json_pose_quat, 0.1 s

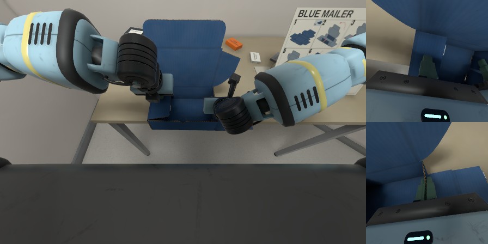R 508 -123 55, 76 0 -65, 0 -100 0, 2. L 487 82 106, 40 -1 -91, -2 -100 1, 0. Base. Head 0 62. Camera 196 1 447, 47 0 -88, 0 -100 0
{"right": {"position": [0.508, -0.123, 0.055], "rotation": [0.001, -0.909, 0.000, -0.416], "gripper": 0.002}, "left": {"position": [0.487, 0.082, 0.106], "rotation": [0.005, 0.978, -0.008, 0.207], "gripper": 0.000}, "base": [0.000, 0.000, 0.000], "head": [0.000, 1.082]}

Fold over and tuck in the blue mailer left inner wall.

{"right": {"position": [0.512, -0.127, 0.040], "rotation": [-0.002, -0.905, -0.001, -0.425], "gripper": 0.000}, "left": {"position": [0.489, 0.083, 0.103], "rotation": [0.004, 0.979, -0.008, 0.206]}, "head": [-0.001, 1.081]}
